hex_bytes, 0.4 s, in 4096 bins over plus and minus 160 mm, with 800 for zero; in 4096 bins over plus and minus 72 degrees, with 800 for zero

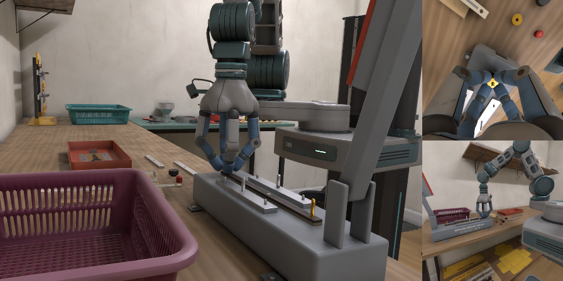R 36 143 663, 0 100 0, 99 0 10, 13, tips 0 -16 156, 16 0 157, 0 16 157, -16 0 157. Camera 230, 1 15 99, 100 -3 0

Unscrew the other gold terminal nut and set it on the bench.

7FF8047FF80280432BFF0800800800800800800800800800800800800
